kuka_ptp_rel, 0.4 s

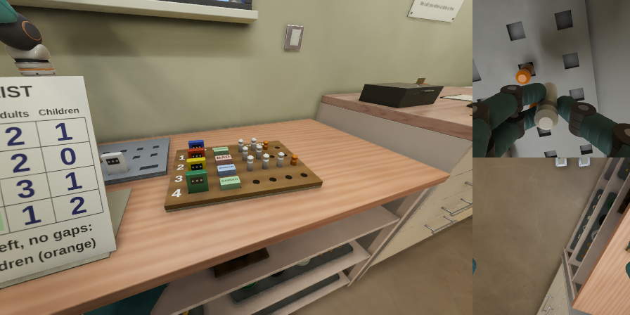R joints 127 72 -64 102 132 -116 -19, 318 -192 1294, 0 0 -100, 0 100 0, 126, tips 0 -75 146, 12 74 147, -12 74 147. L joints 37 124 -92 89 -39 43 -1, 130 709 889, 0 0 -100, 66 75 0, 7, tips 0 12 145, 12 -12 146, -12 -12 147. Torso joints 481. Base. Head 46 30. Camera 171 65 1060, 60 62 -51, 72 -70 0

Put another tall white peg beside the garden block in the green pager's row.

L: PTP_REL {A1 -0.04, A2 -6.24, A3 16.28, A4 -3.84, A5 -12.85, A6 10.04, A7 16.22}
L: GRIP(0.0)
